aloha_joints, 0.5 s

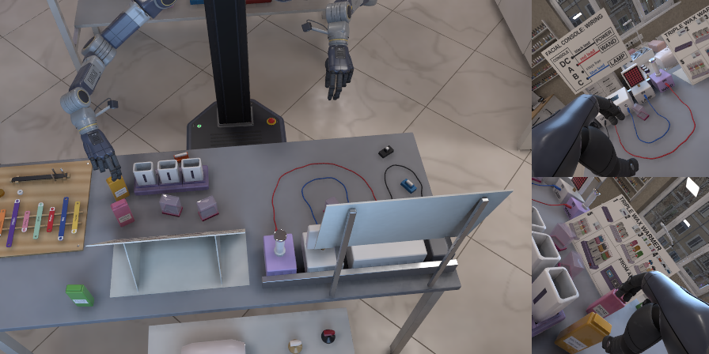R joints 55 66 -57 59 83 -56 -50, 665 -384 155, 33 2 -94, 80 53 29, 62, tips 15 8 125, 24 85 125, 7 85 125, -10 41 66, -22 39 60. L joints 87 81 -72 116 68 -59 35, 492 321 274, 31 -13 -94, -95 -5 -30, 62, tips 15 -8 124, 24 -85 126, 6 -85 125, -10 -40 66, -22 -39 60. Torso joints 561. Base. Camera 1639 39 1520, -55 4 -83, 8 100 -1
[1.515, 1.417, -1.250, 2.023, 1.194, -1.029, 0.603, 0.64, 0.015, -0.008, 0.124, 0.024, -0.085, 0.126, 0.006, -0.085, 0.125, -0.010, -0.040, 0.066, -0.022, -0.039, 0.060, 0.954, 1.146, -0.997, 1.023, 1.447, -0.982, -0.870, 0.65, 0.015, 0.008, 0.125, 0.024, 0.085, 0.125, 0.007, 0.085, 0.125, -0.010, 0.041, 0.066, -0.022, 0.039, 0.060, 0.561, 0.000, 0.000, 0.000]

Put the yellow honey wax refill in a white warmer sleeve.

[1.515, 1.417, -1.250, 2.023, 1.194, -1.029, 0.603, 0.65, 0.015, -0.007, 0.124, 0.024, -0.085, 0.125, 0.006, -0.085, 0.125, -0.010, -0.040, 0.066, -0.021, -0.039, 0.060, 0.951, 1.094, -1.025, 0.986, 1.463, -0.926, -0.937, 0.48, 0.015, 0.015, 0.125, 0.024, 0.075, 0.125, 0.007, 0.076, 0.125, -0.010, 0.041, 0.066, -0.021, 0.039, 0.060, 0.561, 0.000, 0.000, 0.000]
